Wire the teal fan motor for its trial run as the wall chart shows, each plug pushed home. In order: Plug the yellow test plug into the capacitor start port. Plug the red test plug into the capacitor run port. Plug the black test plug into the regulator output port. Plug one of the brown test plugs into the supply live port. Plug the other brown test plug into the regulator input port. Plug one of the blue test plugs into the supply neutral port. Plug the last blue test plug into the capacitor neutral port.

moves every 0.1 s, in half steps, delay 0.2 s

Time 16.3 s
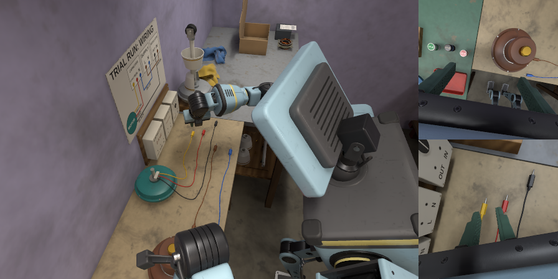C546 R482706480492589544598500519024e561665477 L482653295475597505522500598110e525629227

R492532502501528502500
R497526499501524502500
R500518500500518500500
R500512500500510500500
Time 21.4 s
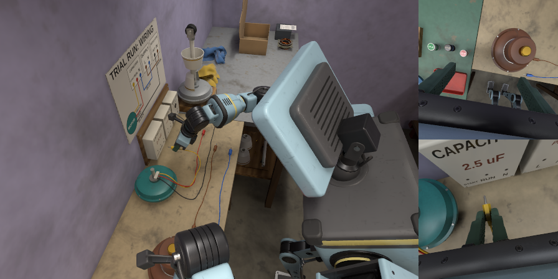C546 R461705443453587511522500597013e555667472 L482653295475597505522500598110e525629227

hold
R494502494
R484504486
R472506482
R467506480
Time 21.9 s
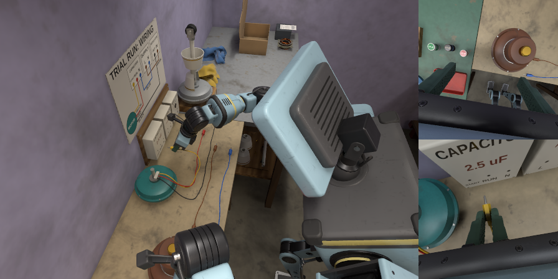C546 R460706442452587511522500598013e553667470 L482653296475597505522500598110e525629227

R474504488
R485502498
R491500501
hold
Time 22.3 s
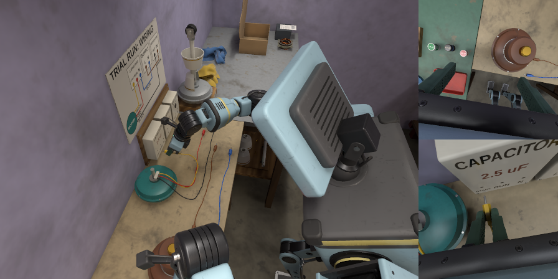C546 R454707439453587511522500598013e549667466 L482653295475597505522500598110e525629227

hold
R502500499
hold
R498500501
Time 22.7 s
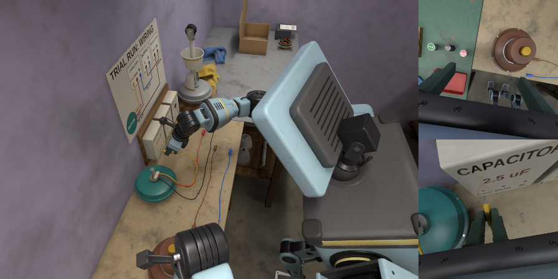C546 R454707439452587511522500598013e548667466 L482653295475597505522500598110e525629227

R494500501
R491500501
R489500502499502498500
R489500502
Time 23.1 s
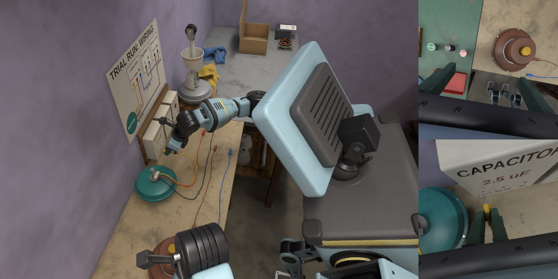C546 R452707439452587511522500598013e548667465 L482653295475597505522500598110e525629227

R489500502
R489500502
R488500503
R488502503
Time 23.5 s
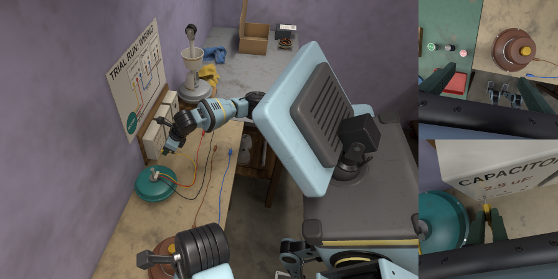C546 R451706440453588511523500597013e546667463 L482653295475597505522500598110e525629227

R488502503
R488502503
R488502503
R484502505
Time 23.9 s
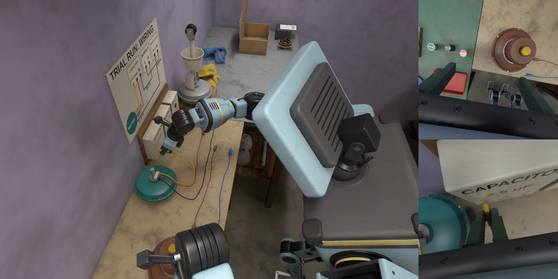C546 R449706440453588511523500597013e545667462 L482653295475597505522500598110e525629227

R483502506
R480504505
R484504505
hold
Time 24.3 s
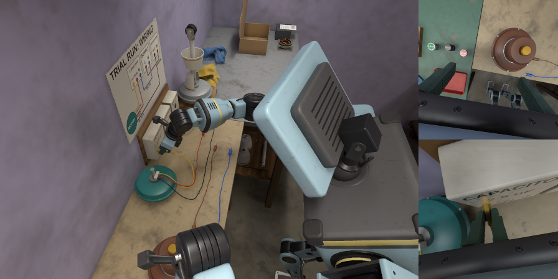C546 R447706440454588511523500597013e544667461 L483653295475597505522500598110e525629227

hold
hold
R495504503
R503504501
R504502500
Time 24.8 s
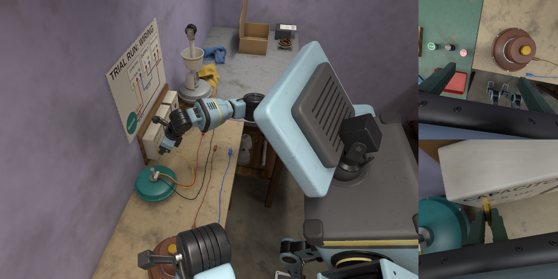C546 R447706440454588511523500597013e544667460 L483653295475597505522500598110e525629227

hold
R502502499500500500500
hold
R503502501500500500511
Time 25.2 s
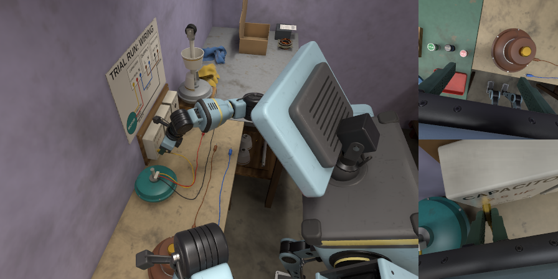C546 R447706440453587511523500597013e545667462 L482653295475597505522500598110e525629227

hold
hold
R502500499
hold
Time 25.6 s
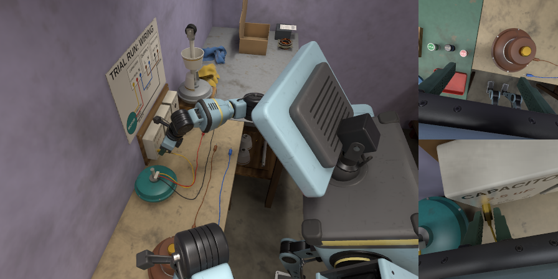C546 R448707440452587511523500597024e545667462 L482653295475597505522500598110e525629227

R503494498
R508488498
R516478500500502500500e507484512
R524472502500506500500
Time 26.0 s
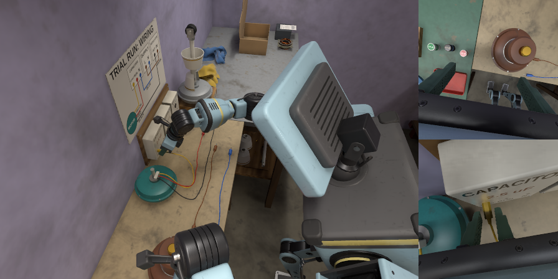C546 R448706440452587511523500597024e545667462 L482653295475597505522500598110e525629227

R532470506500512500500
R541476513499518498500
R547482520499524498500
R551488525499530498500
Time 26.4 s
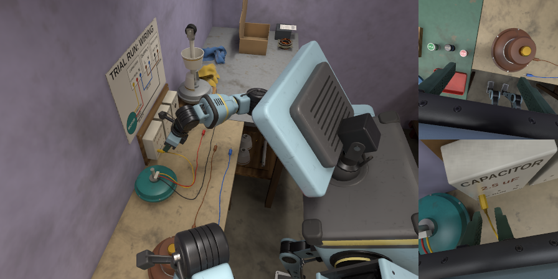C546 R456699441454587515531500595024e549664467 L482653295475597505522500598110e525629227

R552492527499534498500
R550494528501536497500
R550496528501536497500
R550498528499534498500e520492518
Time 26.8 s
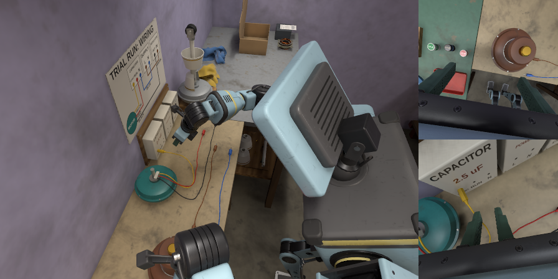C546 R467697447460588526554500584024e554663472 L482653296475597505522500598110e525629227

R545500536499534498500
R541504541499536498500
R533510548500536500500
R529514552500534500500
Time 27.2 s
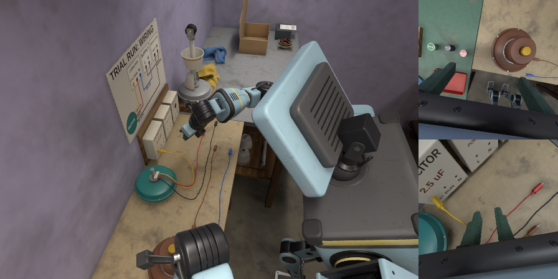C546 R478697454469588535575500567024e558663475 L482653295475597505522500598110e525629227

R527516556500534500500
R525516560500534500500
R524518558501536497500
R524518555502536499500e511500507
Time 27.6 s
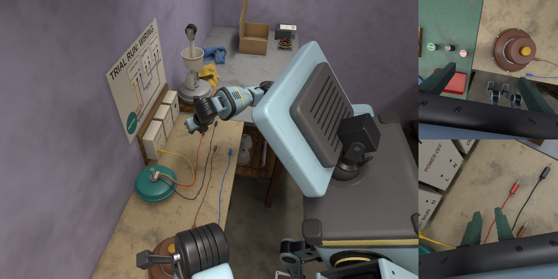C546 R484701467479588542590500545024e563665478 L482653295475597505522500598110e525629227

R524518555500534500500e515498510
R523518554500534500500
R520522544500534500500
R515526533500534500500
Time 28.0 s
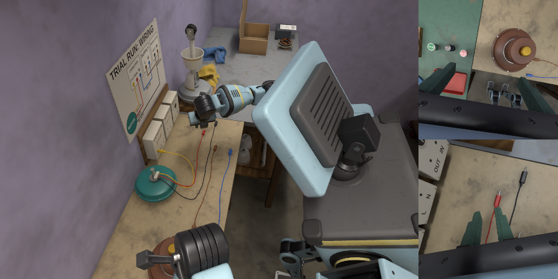C546 R489705479491588546598500519024e566665480 L482653296475597505522500598110e525629227

R511528522500536500500
R505530511500534500500
R499528503500530500500
R498524501502524499500
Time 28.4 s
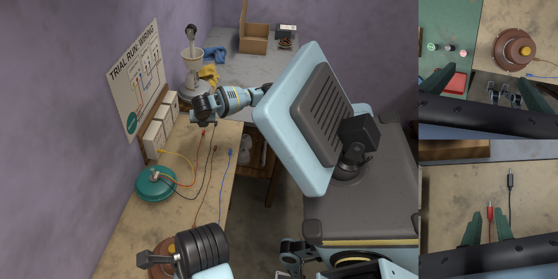C546 R492711484504589546600500492024e564668478 L482653295475597505522500598110e525629227

R499516498502516499500
R500512500500510500500
R500506500500506500500
R500502500500502500500
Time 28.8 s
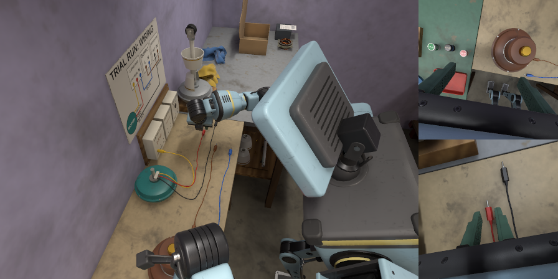C546 R492715484511588546598499479024e561670476 L482653295475597505522500598110e525629227

hold
hold
R500510500
R499522498
R499532498e502506499
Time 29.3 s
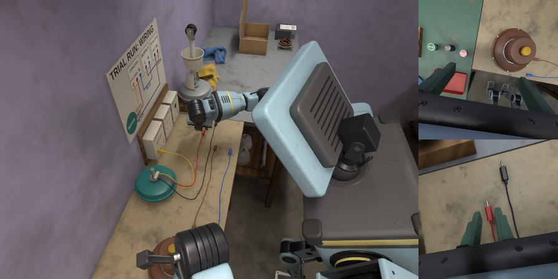C546 R492715484511588545597500477024e560671475 L482653295475597505522500598110e525629227

R497534499
R500526500
R500518500
R500510500
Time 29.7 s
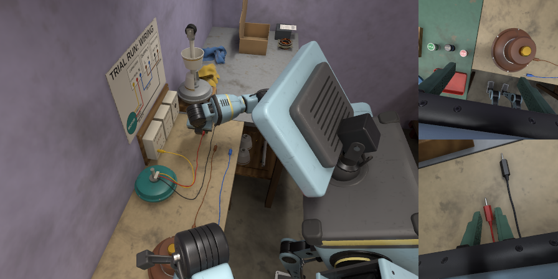C546 R491722484511588546597499477024e560673474 L482653295475597505522500598110e525629227

hold
hold
R499502498500498500476
hold
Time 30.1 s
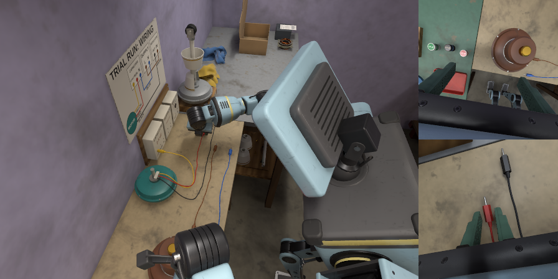C546 R491723484511588546597500477024e560673474 L482653295475597505522500598110e525629227

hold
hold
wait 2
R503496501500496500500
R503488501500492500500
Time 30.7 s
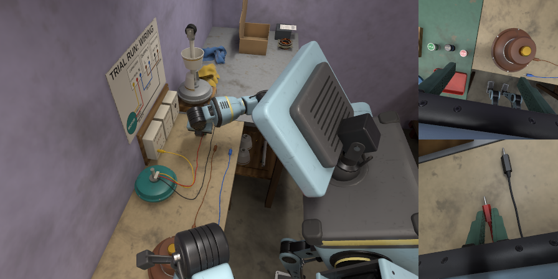C546 R491723484511588546597500478013e560673474 L482653295475597505522500598110e525629227

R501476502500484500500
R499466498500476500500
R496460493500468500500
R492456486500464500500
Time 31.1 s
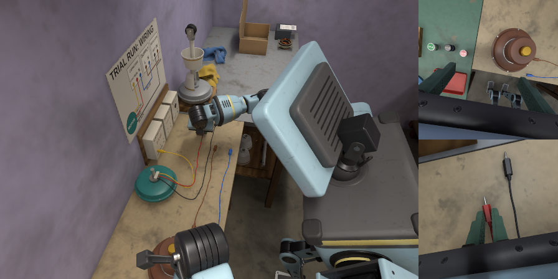C546 R492720484506588547599500487013e563671477 L482653296475597505522500598110e525629227

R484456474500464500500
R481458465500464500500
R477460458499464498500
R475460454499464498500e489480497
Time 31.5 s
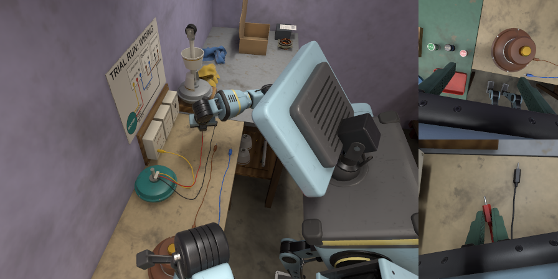C546 R489711480493588547599500514013e565668479 L482653296475597505522500598110e525629227

R473462451500464500500e488480496
R471464452500464500500e487484494
R471472452498464501500
R470480450500462500500
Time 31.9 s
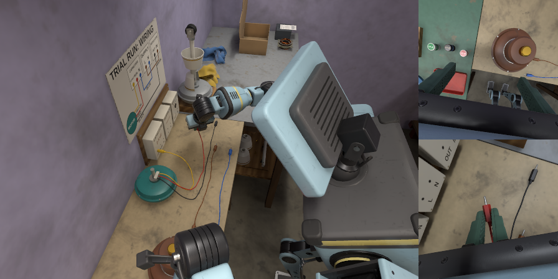C546 R483702469481588543591500541013e562664478 L482653295475597505522500598110e525629227

R467486450500462500500
R467496450500464500500
R465504451498464501500
R465506454500464500500
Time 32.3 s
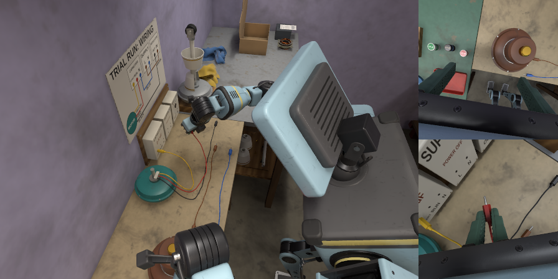C546 R476698459470588535576500566013e558663475 L482653295475597505522500598110e525629227

R462510460500462500500
R461514470501462502500e490500492
R458520481499464503500
R455522492499464503500
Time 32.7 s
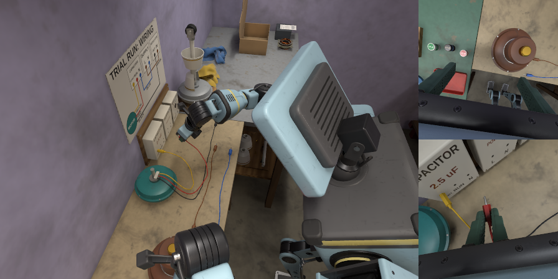C546 R468700449461588525554500584013e555664472 L482653295475597505522500598110e525629227

R458526497501468502500
R465522500501474502500
R476516498501480502500
R486510499501488502500
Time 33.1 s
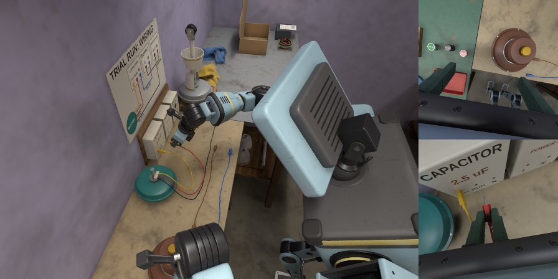C546 R458705448454588515531500595013e553666470 L482653296475597505522500598110e525629227

R494504501498494501500
hold
R500500500500500500500
hold
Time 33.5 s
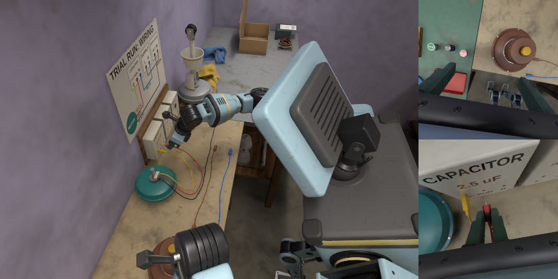C546 R455706448452587511523501597013e552667470 L482653295475597505522500598110e525629227

hold
R497498502
R494500501
R491500501
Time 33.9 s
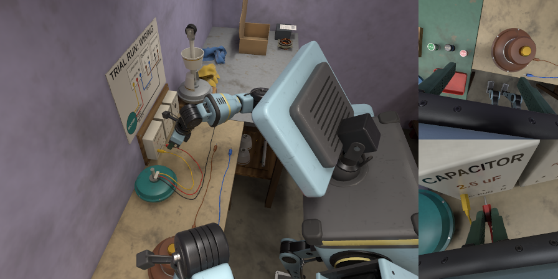C546 R455707448452587511523500597013e552667470 L482653295475597505522500598110e525629227

R489502502502500499500
R489500502
R490500503
R490500503
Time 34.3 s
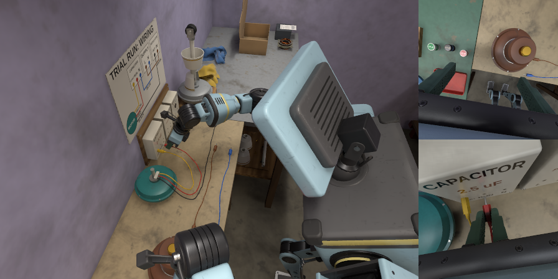C546 R453707448453587511522500597013e550666468 L482653295475597505522500598110e525629227

R491500501
R489500502
R488500503
R486500504
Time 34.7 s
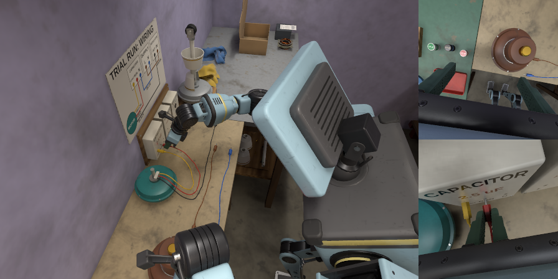C546 R452706449453588511523499597013e549666467 L482653295475597505522500598110e525629227

R486500504
R486500504
R481502504
R480502505
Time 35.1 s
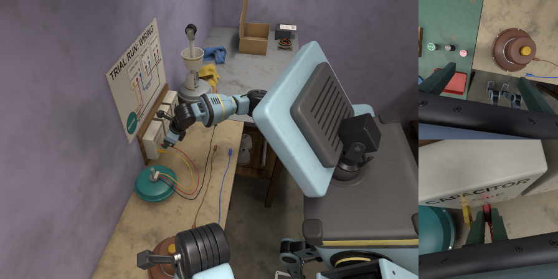C546 R450706449454588511522500597013e548666465 L483653295475597505522500598110e525629227

R483502503
R486502504
hold
hold
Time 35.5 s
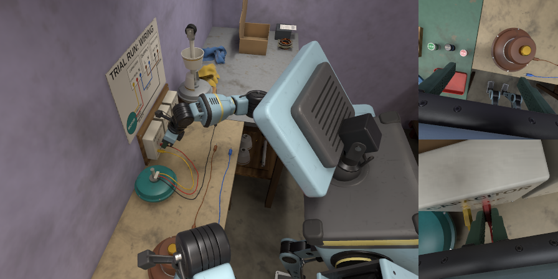C546 R449706449454588511523499597013e547666464 L483653295475597505522500598110e525629227

R494502501
R503502501
R504502500
hold
hold
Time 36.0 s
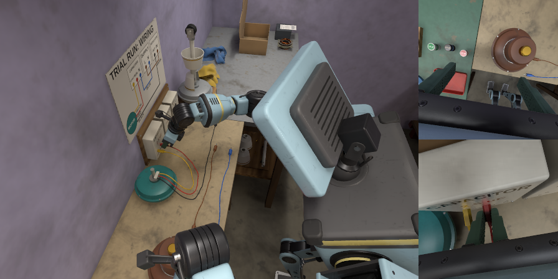C546 R449706449453588511523499597013e548666465 L482653295475597505522500598110e525629227

R502500499500500500511
hold
hold
hold
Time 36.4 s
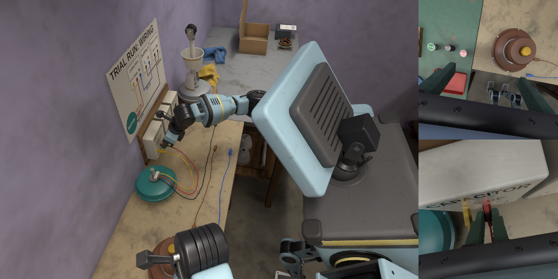C546 R449706449452587511522500597021e548667466 L482653295475597505522500598110e525629227

R503498501
R506492499
R512482497500502500500
R521474499500504500500
R530472507500508500500e517482520
